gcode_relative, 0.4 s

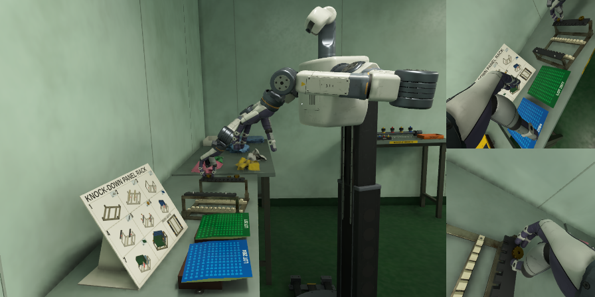R 517 -308 952, 0 0 -100, 77 -64 0, 31, tips 15 23 124, 24 69 125, 6 70 125, -10 41 58, -21 40 52. L 476 294 1174, 0 -1 -100, -64 77 0, 96, tips 15 12 123, 21 -106 124, 4 -106 125, -13 -107 122, -28 -104 102. Base. Camera 816 1234 1336, -24 -96 -16, -97 25 -5

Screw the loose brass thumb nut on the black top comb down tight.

T1 G91 G1 X-1.3 Y1.0 Z0.9 A0.4 B0.1 C44.3 S33.2
T1 M100 (thumb) -0.1 1.1 -0.4
T1 M100 (index) 0.0 1.0 -0.3
T1 M100 (ring) 0.1 0.1 2.9
T1 M100 (little) -0.3 -0.4 3.2
